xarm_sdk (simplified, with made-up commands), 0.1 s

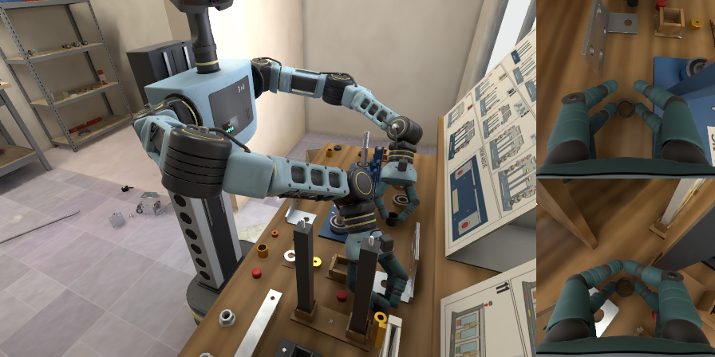R 596 -290 44, 44 -51 -73, -76 -65 0, 0, tips 19 -11 127, 19 5 125, -19 18 131, -19 -20 131. L 581 -35 44, 6 -68 -73, -100 -10 0, 20, tips 19 18 131, 19 -18 131, -19 -21 132, -19 21 132. Base. Camera 591 -644 543, -43 72 -55, 88 46 -10
right.set_servo_cartesian([595.7, -289.6, 43.6, -179.9, -42.8, -49.3])
right.set_gripper_position(0)
right.move_thumb(18.6, -10.8, 127.3)
right.move_index(18.6, 4.9, 125.4)
right.move_middle(-18.6, 18.3, 130.7)
right.move_ring(-18.6, -20.4, 130.9)
left.set_servo_cartesian([581.3, -35.2, 44.4, 179.7, -43.0, -84.2])
left.set_gripper_position(154)
left.move_thumb(18.6, 18.5, 131.4)
left.move_index(18.6, -18.0, 130.9)
left.move_middle(-18.6, -20.5, 131.6)
left.move_ring(-18.6, 20.5, 131.8)
base.move(0.0, 0.0, 0.0)

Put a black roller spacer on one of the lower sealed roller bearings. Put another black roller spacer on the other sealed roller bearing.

right.set_servo_cartesian([595.1, -282.4, 92.8, -179.9, -43.2, -44.2])
right.set_gripper_position(162)
right.move_thumb(18.6, -18.9, 131.1)
right.move_index(18.6, 18.6, 131.1)
right.move_middle(-18.6, 18.1, 131.6)
right.move_ring(-18.6, -18.1, 130.8)
left.set_servo_cartesian([580.8, -33.4, 94.5, 179.6, -42.9, -83.7])
left.set_gripper_position(157)
left.move_thumb(18.6, 18.0, 131.4)
left.move_index(18.6, -18.6, 131.1)
left.move_middle(-18.6, -16.8, 130.7)
left.move_ring(-18.6, 17.3, 130.8)
base.move(0.0, -0.1, 0.0)
